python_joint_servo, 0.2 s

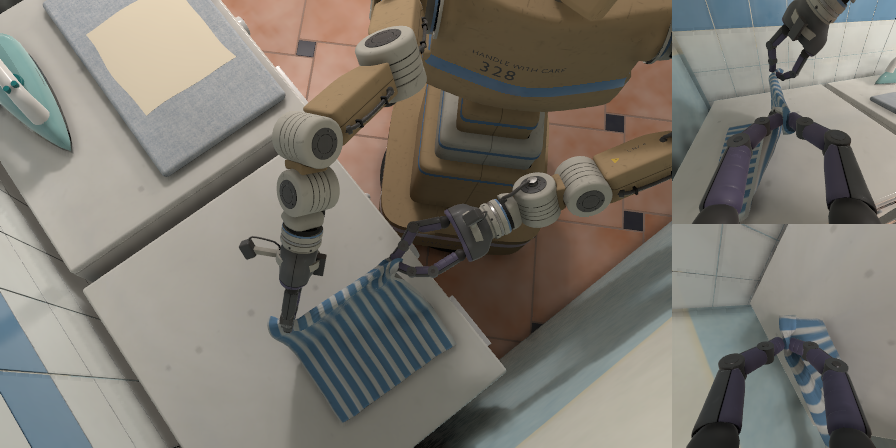R joints 135 -6 114 48 64 14 44, 671 -379 1034, 70 -6 -71, -71 0 -70, 1, tips 0 -7 144, 0 10 145. L joints 123 -7 -115 73 0 -11 -143, 547 -215 1029, 51 -84 -17, -86 -51 -1, 0, tips 0 11 146, 0 -6 147. Torso joints 298. Camera 770 -275 1993, -27 -5 -96, -14 99 -2
right.servo_j([2.351, -0.113, 1.990, 0.829, 1.123, 0.240, 0.776])
right.gripper.move(0.001)
right.move_thumb(0.000, -0.007, 0.144)
right.move_index(0.000, 0.010, 0.145)
left.servo_j([2.154, -0.119, -2.010, 1.269, -0.005, -0.196, -2.504])
left.gripper.move(0.000)
left.move_thumb(0.000, 0.011, 0.146)
left.move_index(0.000, -0.006, 0.147)
torso.move(0.298)

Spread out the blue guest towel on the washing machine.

right.servo_j([2.301, -0.085, 1.971, 0.777, 1.191, 0.357, 0.749])
right.gripper.move(0.000)
right.move_thumb(0.000, 0.015, 0.131)
right.move_index(0.000, -0.023, 0.125)
left.servo_j([2.120, -0.138, -2.030, 1.318, 0.006, -0.196, -2.525])
left.move_thumb(0.000, -0.016, 0.130)
left.move_index(0.000, 0.032, 0.120)
